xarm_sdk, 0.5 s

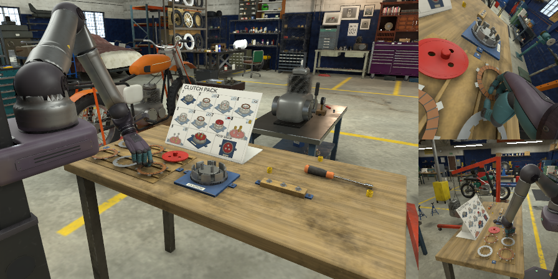R 393 59 4, 0 0 -100, -8 -100 0, 6, tips 18 31 106, 18 62 108, 7 43 66, -10 41 60, -21 40 54. Base. Camera -245 -780 489, 73 59 -34, 63 -78 0
arm.set_servo_cartesian([393.1, 59.1, 3.6, 179.8, -0.1, -4.8])
arm.set_gripper_position(54)
arm.move_thumb(17.6, 31.4, 106.1)
arm.move_index(18.1, 61.8, 107.8)
arm.move_middle(6.5, 43.3, 66.3)
arm.move_ring(-9.7, 40.6, 59.6)
arm.move_little(-21.4, 40.1, 53.8)
base.move(0.0, 0.0, 0.0)

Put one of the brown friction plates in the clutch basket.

arm.set_servo_cartesian([393.2, 58.6, 24.6, 179.8, -0.1, -4.8])
arm.set_gripper_position(0)
arm.move_thumb(18.4, 36.5, 104.2)
arm.move_index(19.2, 56.7, 105.8)
arm.move_middle(6.5, 44.3, 66.3)
arm.move_ring(-9.7, 41.6, 58.6)
arm.move_little(-21.0, 40.1, 53.7)
base.move(0.1, -0.2, 0.0)
